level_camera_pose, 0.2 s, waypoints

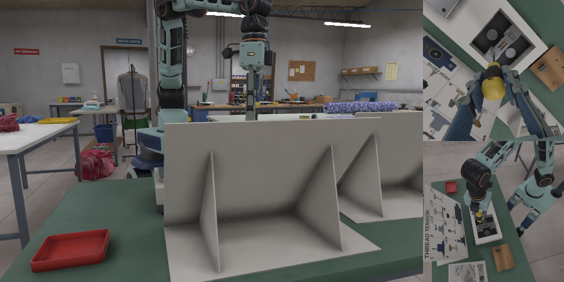R 112 65 719, 0 100 0, 30 0 96, 31. Base. Camera 318, 0 20 98, 100 0 0
R528516430500600500530500596031 B500500500

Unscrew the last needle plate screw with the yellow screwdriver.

R528518430500600500517500598000
